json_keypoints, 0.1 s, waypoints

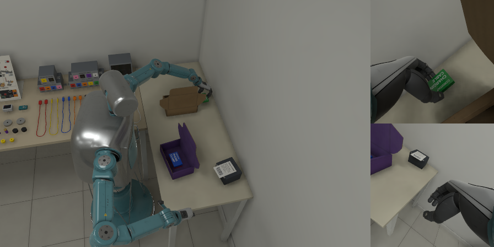R 422 -334 921, -7 20 -98, 94 34 0, 26, tips 15 27 124, 21 67 125, 4 68 125. L 556 591 843, 1 -6 -100, -97 -25 0, 43, tips 15 -14 124, 21 -72 125, 4 -71 125. Base. Camera 359 -924 2387, 3 63 -78, 100 2 6
{"right": {"points": [431.3, -357.9, 1038.3, 401.1, -341.9, 921.1, 443.9, -326.2, 921.0], "thumb": [14.9, 26.8, 124.0], "index": [21.3, 67.2, 125.0], "middle": [4.0, 67.5, 125.1]}, "left": {"points": [554.7, 597.6, 962.7, 525.7, 582.9, 843.0, 586.2, 598.6, 842.7], "thumb": [15.4, -14.3, 124.3], "index": [21.2, -72.2, 124.9], "middle": [3.7, -71.5, 125.2]}, "base": [0.0, 0.0, 0.000]}

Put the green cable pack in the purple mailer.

{"right": {"points": [431.7, -357.9, 1038.9, 400.9, -342.1, 921.7, 444.6, -325.9, 921.6], "thumb": [15.1, 27.0, 123.9], "middle": [4.0, 67.6, 125.0]}, "left": {"points": [554.5, 597.5, 985.7, 532.8, 584.5, 866.0, 579.0, 596.9, 865.8], "thumb": [16.0, -28.9, 122.3], "index": [21.0, -63.8, 123.2], "middle": [3.9, -65.1, 123.5]}, "base": [0.3, 0.4, -0.001]}
